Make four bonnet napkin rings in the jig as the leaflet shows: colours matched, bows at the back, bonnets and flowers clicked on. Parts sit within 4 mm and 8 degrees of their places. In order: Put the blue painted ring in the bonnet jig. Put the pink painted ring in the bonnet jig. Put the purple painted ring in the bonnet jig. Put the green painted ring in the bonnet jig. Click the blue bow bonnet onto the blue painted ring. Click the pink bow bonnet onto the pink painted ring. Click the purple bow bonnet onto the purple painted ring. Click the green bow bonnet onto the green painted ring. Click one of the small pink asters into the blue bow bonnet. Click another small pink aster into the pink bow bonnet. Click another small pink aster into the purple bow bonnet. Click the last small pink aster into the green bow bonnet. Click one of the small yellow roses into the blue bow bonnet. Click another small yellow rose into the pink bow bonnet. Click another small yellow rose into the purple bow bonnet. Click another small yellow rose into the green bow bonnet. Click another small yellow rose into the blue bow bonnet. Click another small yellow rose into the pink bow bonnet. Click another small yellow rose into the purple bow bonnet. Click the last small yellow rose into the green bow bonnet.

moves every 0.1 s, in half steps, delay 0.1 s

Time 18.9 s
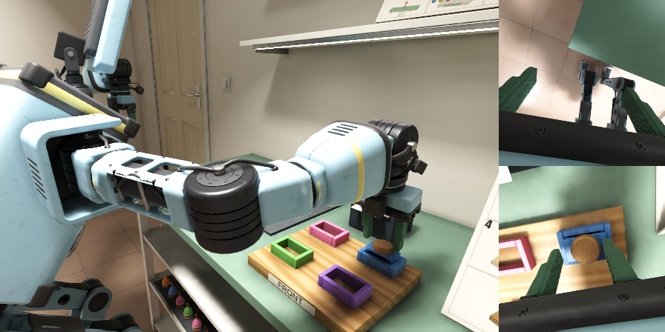C518 R570576379514598512565501424052e495538336 L389549515500600500573500431110e327520552

R459486595500500502500
R456494599e516490525 Le500500498
R455498598e516488527
R455498598502502500500
R455502598
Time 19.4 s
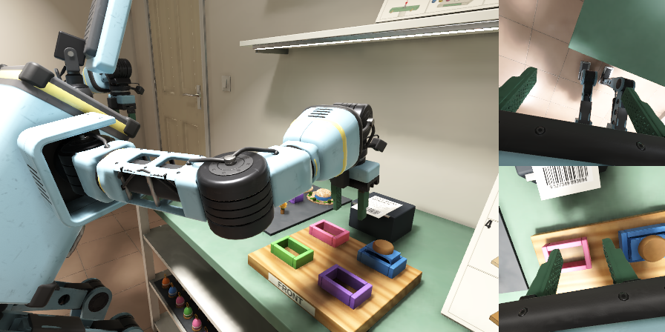C518 R558572403514598512564500423052e499536342 L389549515500600500573500431110e327519552

R455502598
R455502598
R455500598500502500500e526488557
R455500598
R455498598
